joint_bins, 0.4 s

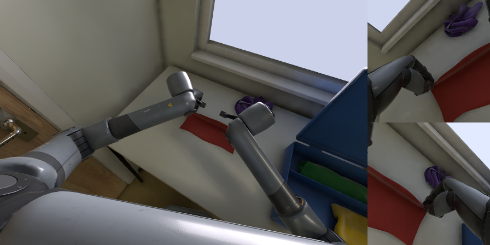R joints 6 23 -34 121 -5 -95 59, 487 -155 846, -8 3 -100, 94 -34 -9, 0, tips 16 38 124, 24 51 125, 6 51 125, -13 47 121. L joints 33 34 -50 106 27 -74 42, 561 45 846, -9 3 -100, -93 35 10, 0, tips 17 -39 123, 24 -51 124, 6 -49 124, -13 -48 121. Torso joints 653. Base. Head 10 56. Camera 120 12 1395, 55 10 -83, 17 -99 0

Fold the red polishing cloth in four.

134 127 132 114 135 134 125 0 128 128 128 128 128 128 128 128 128 128 128 128 135 120 126 109 132 134 124 0 128 128 128 128 128 128 128 128 128 128 128 128 128 128 128 128 128 128
